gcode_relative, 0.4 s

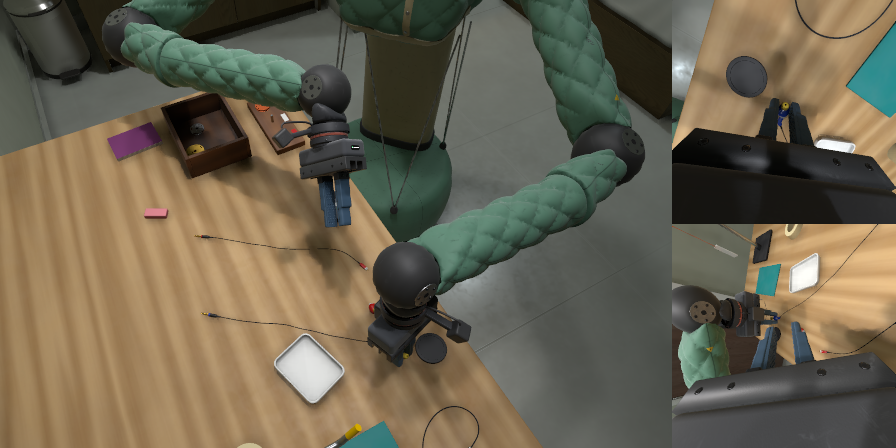R 827 116 945, 73 39 -56, -8 -76 -64, 22. L 956 277 817, 12 12 -99, 92 -39 6, 15. Camera 1261 278 1592, -54 -20 -82, -36 93 0

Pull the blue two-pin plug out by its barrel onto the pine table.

T1 G91 G1 X31.6 Y13.7 Z-16.4 A-0.3 B0.6 C8.5 S21.9
T2 G91 G1 X0.6 Y-16.8 Z23.0 A-13.5 B-6.0 C1.2 S10.7
